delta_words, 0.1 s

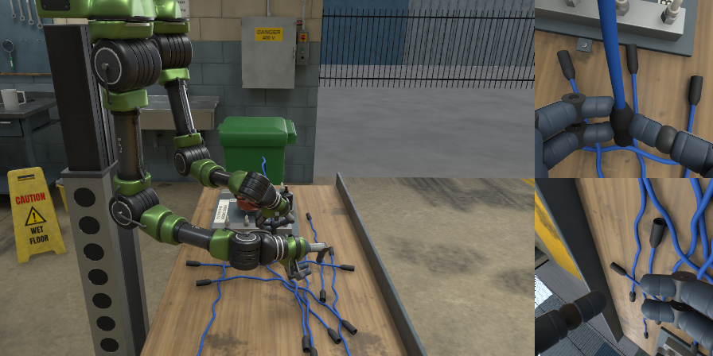R 136 622 936, 59 68 44, -76 65 2, 26, tips 0 -22 129, 12 21 130, -12 21 131. L 27 641 1188, -4 87 49, 100 0 8, 8, tips 0 11 125, 12 -15 131, -12 -14 131. Base. Camera 750, 0 36 93, 100 -1 0

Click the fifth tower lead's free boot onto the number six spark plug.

R right 0 open 1t500500500i500500500m500500500 L left 13 up 42 away 70 tipaway 20 tipleft 2 close 8t500484492i500521486m500520486 B500500500
